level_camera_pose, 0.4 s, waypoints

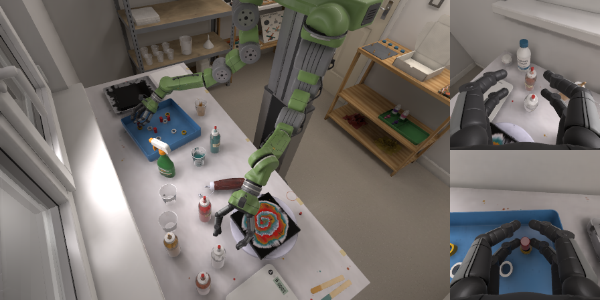R -429 965 978, -64 57 -51, -62 0 78, 12, tips 18 -14 147, 18 14 147, -18 15 147, -18 -15 147. L 51 754 277, -39 57 -72, -88 1 48, 60, tips 18 38 147, 18 -38 147, -18 -38 147, -18 38 147. Base. Camera 1030, 4 77 63, 100 -5 0
R393741495436557449438500578012t500500500i500500500m500500500r500500500 L513689319461557428412501548060t500500500i500500500m500500500r500500500 B500500500

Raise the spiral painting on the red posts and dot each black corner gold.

R393742495436557449438500578013i500501500m500495498r500504498 B499500500
